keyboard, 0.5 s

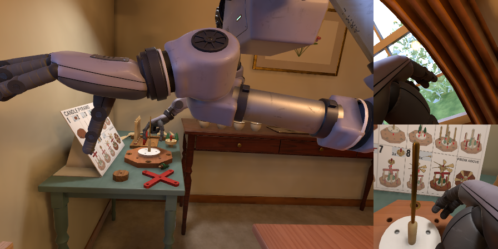R -158 300 1048, -8 91 -41, -97 2 23, 74, tips 15 2 124, 25 91 126, 5 91 126, -11 40 66, -27 38 59. L -175 64 261, -61 79 -1, 76 58 29, 96, tips 15 12 123, 26 -105 124, 5 -106 125, -16 -106 122, -40 -102 103. Base. Camera 406, 2 20 98, 100 -7 0

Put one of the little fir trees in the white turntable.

R> d23 f14 s12 i4 e19 l3
